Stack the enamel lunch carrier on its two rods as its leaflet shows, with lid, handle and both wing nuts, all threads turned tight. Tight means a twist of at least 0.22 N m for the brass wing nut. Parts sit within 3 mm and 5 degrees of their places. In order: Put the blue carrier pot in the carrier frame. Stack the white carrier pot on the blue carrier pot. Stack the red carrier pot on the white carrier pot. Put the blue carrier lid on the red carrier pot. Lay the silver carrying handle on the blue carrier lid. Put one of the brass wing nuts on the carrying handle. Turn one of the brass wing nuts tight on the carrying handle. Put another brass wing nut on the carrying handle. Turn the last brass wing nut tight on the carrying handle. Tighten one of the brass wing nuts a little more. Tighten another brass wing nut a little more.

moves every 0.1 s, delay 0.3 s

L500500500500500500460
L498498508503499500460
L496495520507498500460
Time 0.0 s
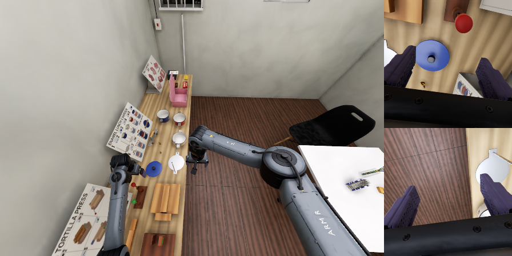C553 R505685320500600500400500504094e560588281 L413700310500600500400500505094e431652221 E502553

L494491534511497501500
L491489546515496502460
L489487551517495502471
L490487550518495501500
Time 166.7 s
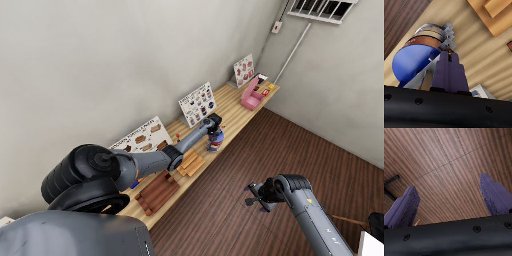C554 R576684272500600500450500587094e574588205 L533705375500600500404500528003e473637309 E560554

L500500501500560500500
L500500501500560500500
L501500501500560500500
L501500501500560500500
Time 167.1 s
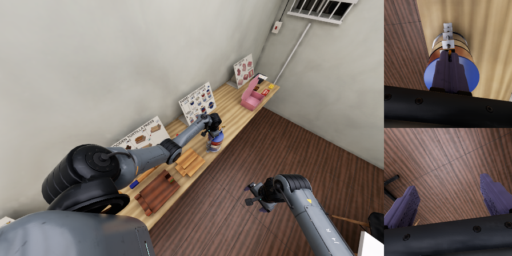C554 R576684272500600500450500587094e573588205 L533705375500600500462500592003e471634315 E560554

L500500501500560500500
L500500501500560500500
L500500501500560500500
L500500501500560500500
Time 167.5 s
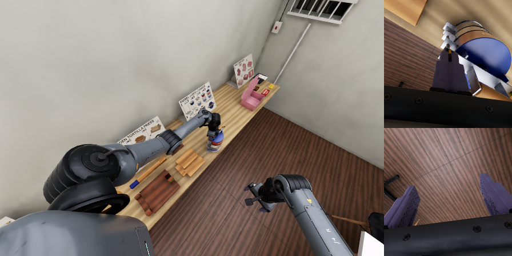C554 R576684272500600500450500587094e573588205 L533705375500600500549500587003e472627323 E560554

L500500501500560500500
L500500501500560500500
L500500501500559500500
L500500501500559500536
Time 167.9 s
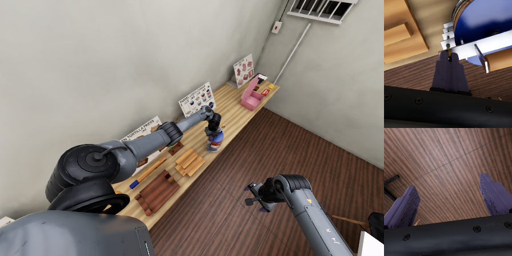C554 R576684272500600500450500587094e573588205 L533706375500600500599500516003e473620330 E560554

L499500501500560500500
L499500501500556500500e501495503
L499500501500535500500
hold
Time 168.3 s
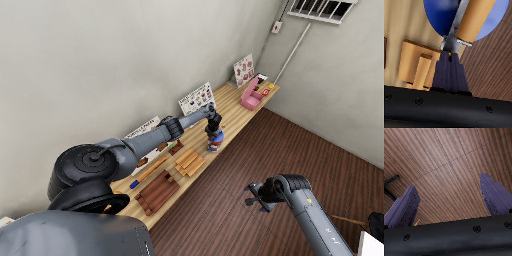C554 R576684272500600500450500587094e573588205 L533706375500600500574500433003e475615333 E560554

L500500500500502500500
hold
hold
hold
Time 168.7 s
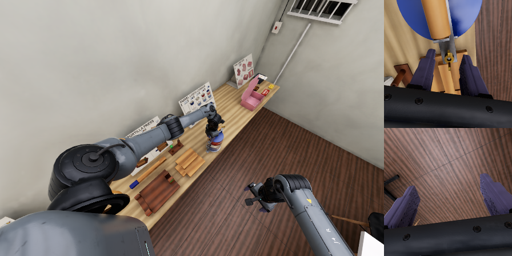C554 R577684272500600500450500587094e573588205 L533706375500600500540500408039e475614334 E560554

L500500499500475500500
L500500499500450500500
L500500500500443500500
L500500500500442500500
L500500500500442500500
